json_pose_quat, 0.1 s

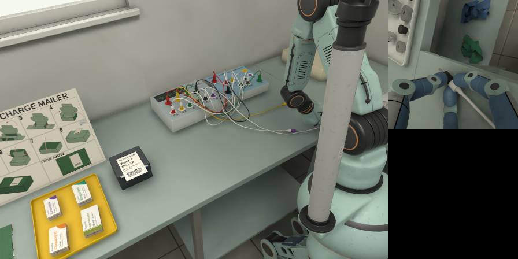R 196 -214 22, -27 -66 -71, 26 66 -71, 11, tips 0 -17 147, 11 2 145, -11 1 145. Base. Camera -297 667 785, 67 -35 -65, -51 -86 -6
{"arm": {"position": [0.196, -0.214, 0.022], "rotation": [0.075, -0.173, -0.907, 0.376], "gripper": 0.011, "thumb": [0.000, -0.017, 0.147], "index": [0.011, 0.002, 0.145], "middle": [-0.011, 0.001, 0.145]}, "base": [0.000, 0.000, 0.000]}

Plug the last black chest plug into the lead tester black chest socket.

{"arm": {"position": [0.196, -0.214, 0.036], "gripper": 0.000, "thumb": [0.000, -0.018, 0.147], "index": [-0.003, 0.001, 0.139], "middle": [0.002, 0.001, 0.138]}}
